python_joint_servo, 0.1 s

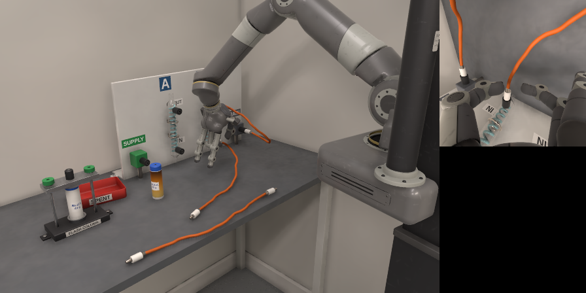R joints -10 49 13 89 -68 57 -68, 708 94 88, 25 -39 -89, -27 85 -45, 30, tips 0 -28 158, 30 122 160, 0 25 160, -30 124 157. Torso joints 784. Base. Camera -454 780 581, 81 -47 -35, -50 -86 -2
arm.servo_j([-0.171, 0.861, 0.233, 1.550, -1.185, 0.986, -1.187])
arm.gripper.move(0.030)
arm.move_thumb(0.000, -0.028, 0.158)
arm.move_index(0.030, 0.122, 0.160)
arm.move_middle(0.000, 0.025, 0.160)
arm.move_ring(-0.030, 0.124, 0.157)
torso.move(0.784)
base.move(0.000, 0.000, 0.000)

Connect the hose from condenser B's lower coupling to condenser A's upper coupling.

arm.servo_j([-0.140, 0.815, 0.323, 1.617, -1.202, 0.919, -1.257])
arm.move_index(0.030, 0.124, 0.157)
arm.move_middle(0.000, 0.026, 0.160)
